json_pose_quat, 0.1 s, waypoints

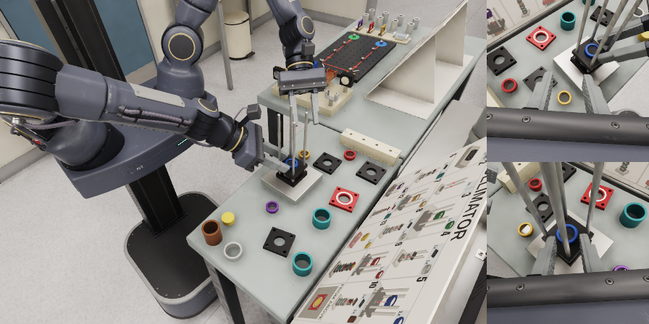R 470 161 78, 51 58 -64, 75 -66 0, 30. L 444 270 120, 58 -49 -65, -64 -76 0, 38. Base. Camera 834 -220 630, -56 41 -72, 67 74 -9
{"right": {"position": [0.470, 0.161, 0.078], "rotation": [0.175, -0.826, -0.371, -0.387], "gripper": 0.030}, "left": {"position": [0.444, 0.270, 0.120], "rotation": [0.146, 0.852, -0.310, 0.394], "gripper": 0.038}, "base": [0.000, 0.000, 0.000]}

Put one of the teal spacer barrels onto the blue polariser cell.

{"right": {"position": [0.458, 0.148, 0.082], "rotation": [0.173, -0.825, -0.375, -0.385]}, "left": {"rotation": [0.147, 0.852, -0.310, 0.396]}, "base": [0.000, -0.001, 0.000]}
